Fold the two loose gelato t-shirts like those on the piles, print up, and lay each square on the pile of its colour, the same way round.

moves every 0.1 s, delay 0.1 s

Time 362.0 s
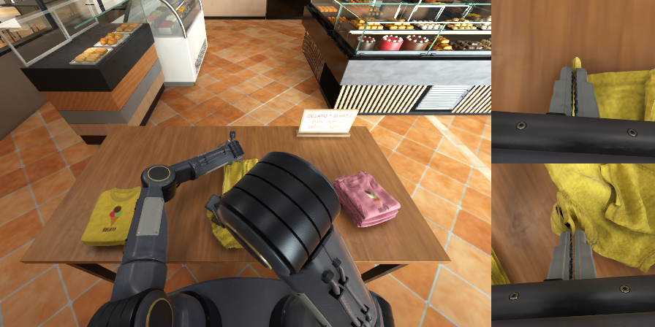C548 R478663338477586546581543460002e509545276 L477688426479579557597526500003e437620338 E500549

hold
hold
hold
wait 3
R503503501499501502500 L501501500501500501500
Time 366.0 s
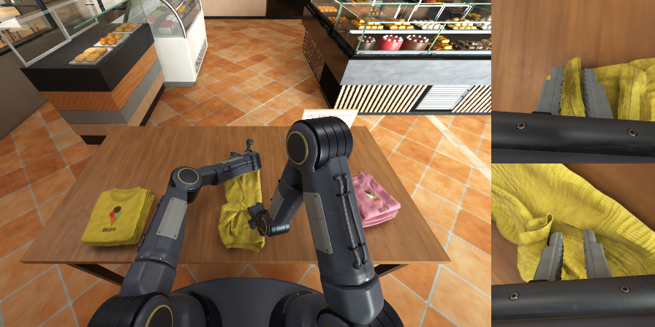C548 R507688344474583549545555430020e533562318 L486691426461566564586550500020e454623338 E500549

R504482494497500498500 L519483493497499492505e502493501
R503482497497501498500 L507474491496499489500e483484503
R499485499497502497500 L494468489496498487510e466478502
R497489500496502497500 L483467488496498487500e456478500
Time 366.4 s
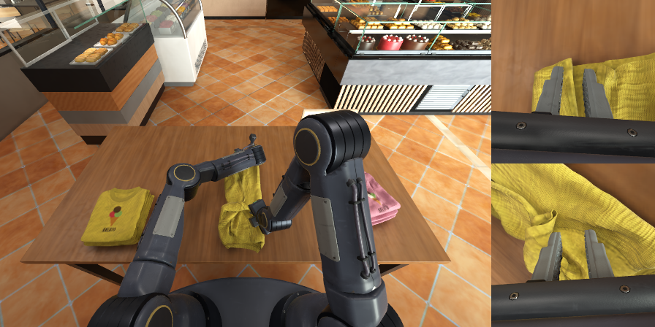C548 R508681343477586546546551427023e534554311 L491683423469573561592539499022e453620338 E500549

R496491501496502498503e496494491 L478469488495498487503e455481497
R496493501495503498500e489493485 L472474486495498488500e452485494
R495492501495503497500e482493482 L468480485494499490503
R493492502495503496500 L463486483494499492500
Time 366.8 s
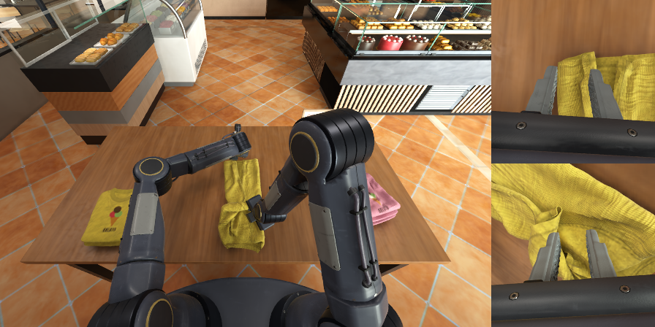C548 R507678343482590540545544422026e531550305 L482672418481582555597522500036e435612337 E500549

R493493503495503497504 L461487484495499493500
R494495504495503497500 L462490485495500494500
R495495504495503498500 L462491486495500494505e463498484
R493495504495503498500 L461492485495499495500
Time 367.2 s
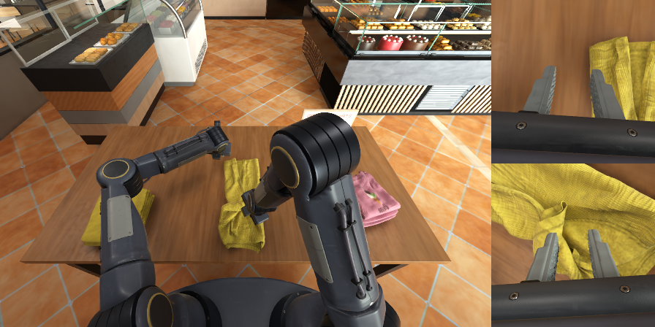C548 R504676345488593534543536418030e523548298 L466667412490587548599512499040e417607332 E500549

R493496505495503497505 L462494484495499495500
R493497505495503497500 L463494484495499494500
R493498505495503497500 L462494482495499494503e468500477
R492499505495503498500 L463494481494500495500e471500477
